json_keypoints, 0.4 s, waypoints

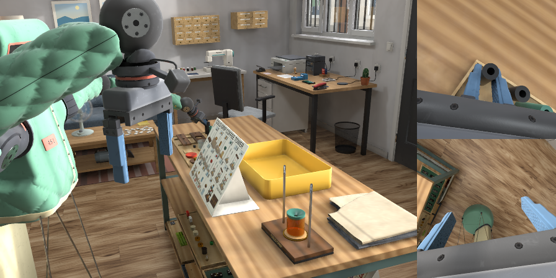R 587 -651 521, 0 0 -100, -43 -90 0, 110. L 625 1056 71, 53 43 -73, 63 -77 0, 18. Base. Camera 707 -1216 742, -3 95 -32, 100 2 -5
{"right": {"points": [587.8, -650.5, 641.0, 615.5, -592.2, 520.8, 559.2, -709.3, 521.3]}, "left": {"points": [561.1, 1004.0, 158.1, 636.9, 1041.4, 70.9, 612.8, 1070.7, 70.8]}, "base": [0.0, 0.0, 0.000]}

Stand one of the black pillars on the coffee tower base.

{"right": {"points": [587.1, -651.0, 641.3, 614.8, -592.4, 521.2, 558.5, -709.6, 521.4]}, "left": {"points": [564.9, 989.0, 249.8, 635.4, 1033.3, 162.8, 622.4, 1049.0, 162.7]}}
